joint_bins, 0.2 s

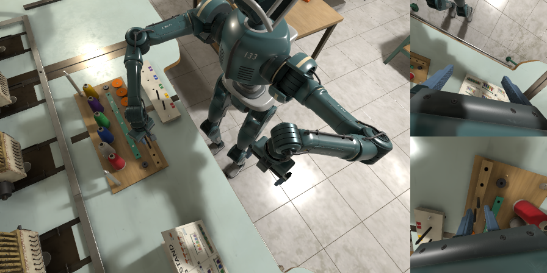R joints 88 22 -106 75 -87 73 -52, 534 -107 125, 0 0 -100, 97 26 0, 26. L joints 124 75 -98 112 108 -109 40, 362 359 386, 0 0 -100, 0 100 0, 110. Torso joints 479. Base. Camera 673 399 1068, -33 -32 -89, -74 68 3

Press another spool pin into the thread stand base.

122 126 126 124 125 123 127 61 128 128 128 128 128 128 128 255 128 128 128 128
